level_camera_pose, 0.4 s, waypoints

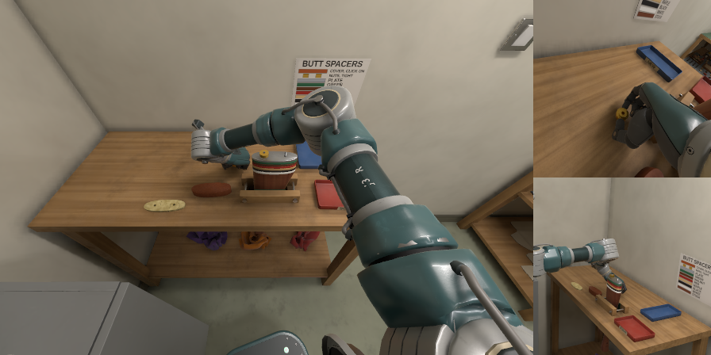R -112 528 529, -16 96 24, 84 1 54, 11, tips 18 28 106, 17 65 108, 6 44 67, -10 41 60, -21 40 54. Base. Head -18 48. Camera 1365, 1 75 66, 100 -1 0
R472632382484596524584501554011t500500500i500500500m500500500r500500500l500500500 B500500500 E500500

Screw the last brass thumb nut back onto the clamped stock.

R470631382494600506570500571009t499501499i500497499m500500501l500500501
